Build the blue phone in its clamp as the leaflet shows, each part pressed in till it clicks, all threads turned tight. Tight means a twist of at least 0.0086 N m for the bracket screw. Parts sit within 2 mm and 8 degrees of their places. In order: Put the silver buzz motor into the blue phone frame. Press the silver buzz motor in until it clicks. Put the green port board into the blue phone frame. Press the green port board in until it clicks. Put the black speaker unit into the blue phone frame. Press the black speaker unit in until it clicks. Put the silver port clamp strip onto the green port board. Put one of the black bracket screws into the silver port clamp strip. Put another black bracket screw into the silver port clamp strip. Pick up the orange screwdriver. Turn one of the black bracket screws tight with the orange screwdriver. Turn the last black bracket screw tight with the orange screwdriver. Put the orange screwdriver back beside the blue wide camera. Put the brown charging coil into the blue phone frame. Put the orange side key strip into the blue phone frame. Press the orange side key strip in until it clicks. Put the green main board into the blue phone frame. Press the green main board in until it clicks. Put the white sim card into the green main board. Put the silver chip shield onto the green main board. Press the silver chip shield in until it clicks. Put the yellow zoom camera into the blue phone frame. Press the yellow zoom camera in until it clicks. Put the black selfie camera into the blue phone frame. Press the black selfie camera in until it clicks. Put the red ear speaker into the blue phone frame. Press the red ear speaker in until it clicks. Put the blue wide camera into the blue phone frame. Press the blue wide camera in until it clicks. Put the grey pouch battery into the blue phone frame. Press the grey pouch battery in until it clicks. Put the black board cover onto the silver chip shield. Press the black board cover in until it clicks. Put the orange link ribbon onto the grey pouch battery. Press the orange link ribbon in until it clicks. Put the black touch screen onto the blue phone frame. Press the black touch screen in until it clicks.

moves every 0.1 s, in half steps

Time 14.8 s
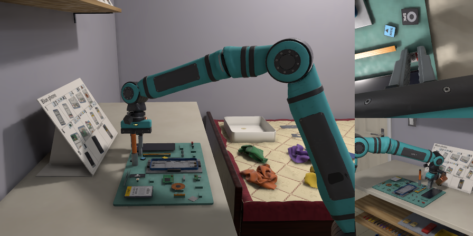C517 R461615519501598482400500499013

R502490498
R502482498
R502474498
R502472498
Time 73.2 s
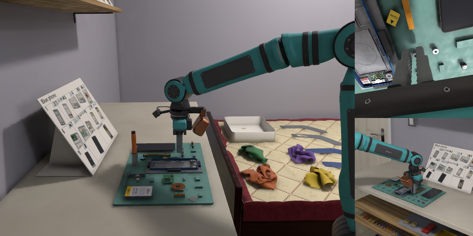C517 R501610514500600500499500600009

hold
R500498498500500500503
R500498498500500500503
R500498498500500500494
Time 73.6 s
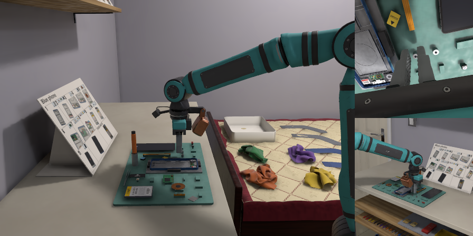C517 R501610514500600500499500600010

hold
hold
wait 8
R502498500500500500506
hold
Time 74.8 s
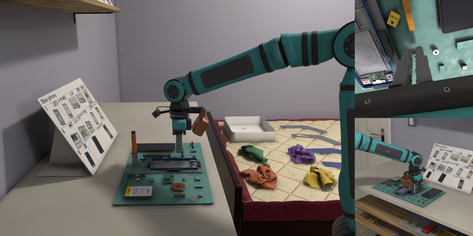C517 R501610514500600500499500600008

hold
R502496498
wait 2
R502498498500500500503
R502498498500500500503
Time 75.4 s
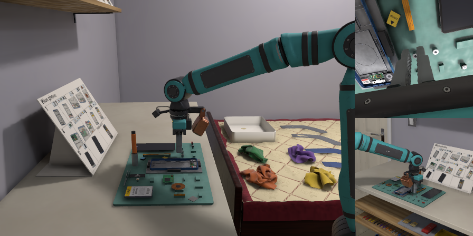C517 R501610514500600500499500600011

R502498498500500500496
hold
hold
hold
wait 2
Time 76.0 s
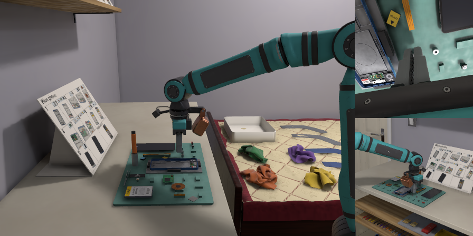C517 R501610514500600500499500600003

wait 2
R502506498
R502512498
R502516498
R502512500
